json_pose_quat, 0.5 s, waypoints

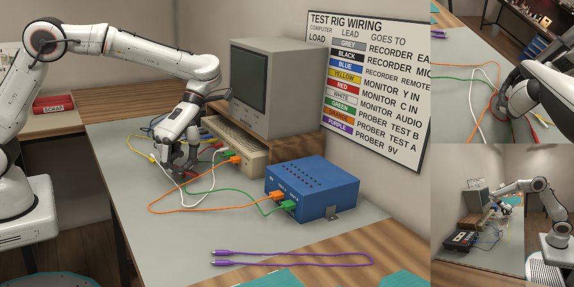R 529 -232 30, 6 -12 -99, -97 -23 -3, 0, tips 25 58 155, 27 74 157, 9 64 89, -14 61 80, -31 59 72. Base. Camera 223 -1093 519, 39 83 -40, 90 -43 0
{"arm": {"position": [0.529, -0.232, 0.030], "rotation": [0.029, 0.782, -0.620, 0.062], "gripper": 0.000, "thumb": [0.025, 0.058, 0.155], "index": [0.027, 0.074, 0.157], "middle": [0.009, 0.064, 0.089], "ring": [-0.014, 0.061, 0.080], "little": [-0.031, 0.059, 0.072]}, "base": [0.000, 0.000, 0.000]}

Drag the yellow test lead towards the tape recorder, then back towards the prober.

{"arm": {"position": [0.529, -0.234, 0.030], "rotation": [0.030, 0.782, -0.620, 0.064], "thumb": [0.029, 0.082, 0.142], "index": [0.031, 0.052, 0.143], "ring": [-0.014, 0.062, 0.079], "little": [-0.030, 0.059, 0.073]}}
